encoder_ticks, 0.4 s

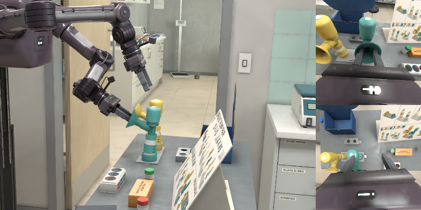R joints 100 40 -94 93 -74 -12 -44, 613 -168 1183, 44 4 -90, 10 -99 0, 80. L joints 53 7 -104 88 47 -81 -123, 530 -91 1036, 86 1 -52, 1 -100 -1, 29. Torso joints 890. Base. Camera 922 -1736 1471, -16 96 -22, 98 18 3
3181,2504,982,3109,1203,1914,1550,80,2655,2125,868,3052,2588,1132,645,29,890,0,0,2048

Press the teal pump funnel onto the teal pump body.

3182,2506,982,3112,1202,1913,1553,80,2705,2111,776,3043,2649,1119,681,30,891,0,0,2048
